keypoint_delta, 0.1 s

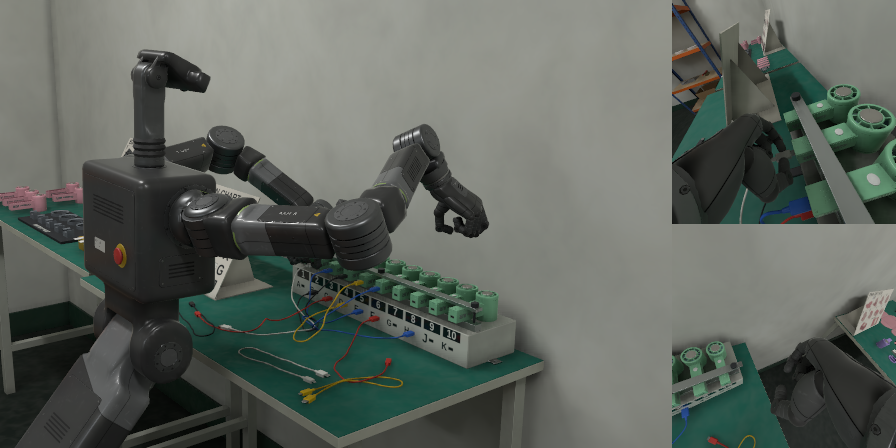R 254 452 1690, -5 96 29, 98 10 -19, 11, tips 18 28 107, 18 65 108, 7 44 74, -10 40 66, -21 40 60. L -56 673 2188, 23 93 28, 69 5 -72, 2, tips 15 -35 106, 19 -58 108, 7 -45 63, -10 -43 56, -22 -42 51. Base. Camera 776, 0 25 97, 100 -1 0

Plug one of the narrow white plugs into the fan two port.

R501500500499501501499501501t500500500i500500500m500500500r500500500l500500500 L507498504496500506501501499t507478486i505521485m500500500r500500500l500500499 B500500500
